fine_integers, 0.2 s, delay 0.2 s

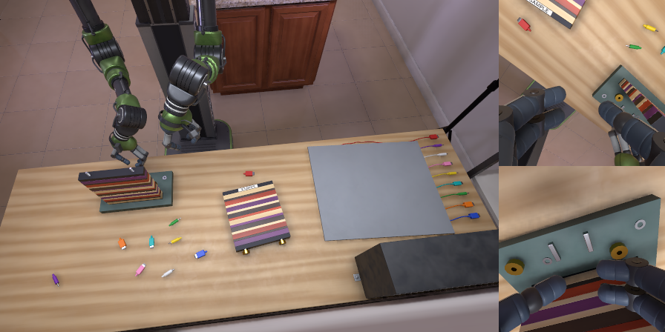R 532 -121 978, 29 1 -96, 15 99 6, 25, tips 0 -22 130, 12 21 130, -12 21 130. L 595 126 1208, 0 0 -100, 61 -79 0, 31, tips 0 25 145, 12 -24 147, -12 -23 146. Base. Camera 1074 296 1923, -47 3 -88, 7 100 0
53175,-12051,97805,2305,28345,552,2541,0,-2197,12963,1152,2054,13045,-1151,2054,13045,59523,12602,120809,-29734,-10134,-24,3103,0,2476,14549,1152,-2353,14659,-1151,-2323,14639,0,0,0

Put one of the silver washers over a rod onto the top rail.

53994,-4520,93425,-955,30431,-443,2572,0,-2219,12973,1151,2062,13051,-1151,2063,13051,59523,12607,120802,-29735,-10134,-18,3098,0,2472,14583,1152,-2376,14666,-1152,-2388,14662,-1,-7,-3
